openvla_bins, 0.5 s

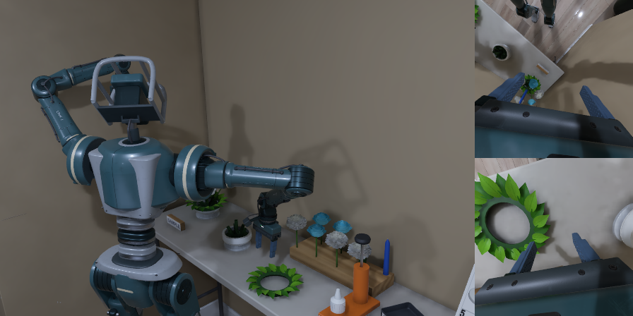R 106 348 1856, -4 94 35, -60 -30 74, 70. L -438 -173 1957, 5 94 33, -92 -8 38, 110. Base. Camera 1037, -5 -94 -33

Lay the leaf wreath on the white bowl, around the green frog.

153 161 63 126 137 114 163 128 128 128 128 128 128 255 128 128 128
